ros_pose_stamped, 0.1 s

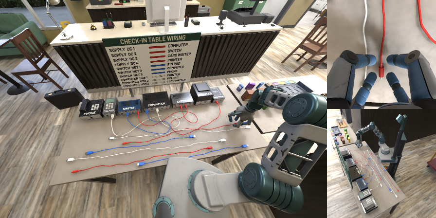R 522 -208 36, 0 -1 -100, 96 -27 1, 37, tips 0 -28 157, 28 0 157, 0 28 157, -28 0 157. Base. Head 16 54. Camera 11 183 721, 57 16 -81, 27 -96 0
pose: {position: {x: 0.5215, y: -0.2079, z: 0.0364}, orientation: {x: 0.797, y: 0.604, z: -0.002, w: 0.005}}
gripper: {position: 0.0368}
thumb: {thumb_x: 0.0000, thumb_y: -0.0277, thumb_z: 0.1575}
index: {index_x: 0.0278, index_y: 0.0000, index_z: 0.1574}
middle: {middle_x: 0.0000, middle_y: 0.0281, middle_z: 0.1569}
ring: {ring_x: -0.0279, ring_y: 0.0000, ring_z: 0.1571}
base: {forward: 0.0000, left: 0.0000, turn_left: 0.000}
head: {pan: 0.279, tilt: 0.941}

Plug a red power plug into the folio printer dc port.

pose: {position: {x: 0.5217, y: -0.2095, z: 0.0254}, orientation: {x: 0.799, y: 0.601, z: 0.001, w: 0.009}}
gripper: {position: 0.0367}
thumb: {thumb_x: 0.0000, thumb_y: -0.0285, thumb_z: 0.1574}
index: {index_x: 0.0283, index_y: 0.0000, index_z: 0.1578}
middle: {middle_x: 0.0000, middle_y: 0.0280, middle_z: 0.1570}
ring: {ring_x: -0.0283, ring_y: 0.0000, ring_z: 0.1572}
base: {forward: 0.0001, left: 0.0000, turn_left: 0.000}
